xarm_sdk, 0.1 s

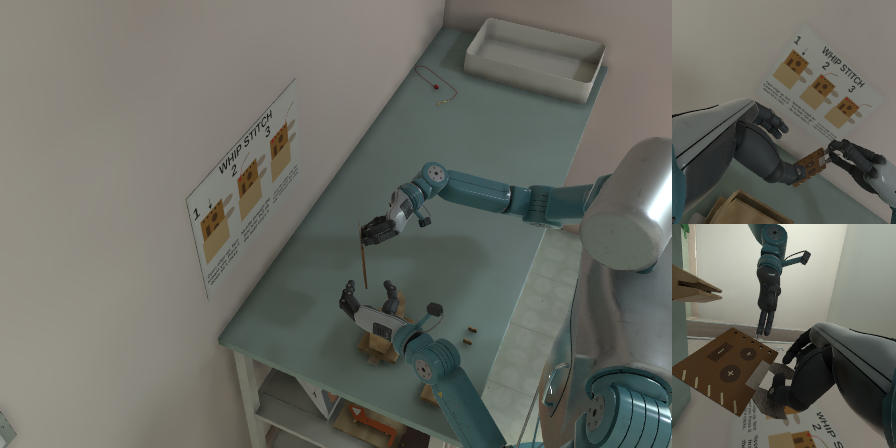R 577 -161 220, 78 50 -37, -29 82 49, 9, tips 18 29 107, 18 63 108, 6 44 65. L 526 -55 204, 34 -93 -16, -94 -34 0, 58, tips 15 -10 124, 21 -83 125, 4 -84 125. Base. Camera 333 828 1339, 20 -66 -72, -96 -28 0
right.set_servo_cartesian([577.1, -161.4, 219.7, 127.2, 52.1, 153.6])
right.set_gripper_position(84)
right.move_thumb(17.7, 28.9, 107.2)
right.move_index(17.8, 62.8, 108.5)
right.move_middle(6.2, 44.0, 65.1)
left.set_servo_cartesian([526.3, -54.9, 204.0, 179.8, -81.0, -69.8])
left.set_gripper_position(514)
left.move_thumb(14.9, -10.4, 124.3)
left.move_index(21.1, -83.4, 125.5)
left.move_middle(4.2, -83.5, 125.1)
base.move(0.0, 0.0, 0.0)

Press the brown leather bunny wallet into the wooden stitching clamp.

right.set_servo_cartesian([571.7, -157.3, 235.0, 122.2, 48.9, 149.7])
right.set_gripper_position(0)
right.move_thumb(16.8, 31.9, 105.2)
right.move_index(18.8, 56.9, 105.5)
right.move_middle(6.2, 44.0, 65.2)
left.set_servo_cartesian([531.8, -70.0, 201.0, 179.4, -80.9, -69.4])
left.move_thumb(14.9, -9.9, 124.3)
left.move_index(21.0, -83.7, 125.2)
left.move_middle(4.2, -83.0, 124.8)
base.move(-0.1, -0.2, 0.0)
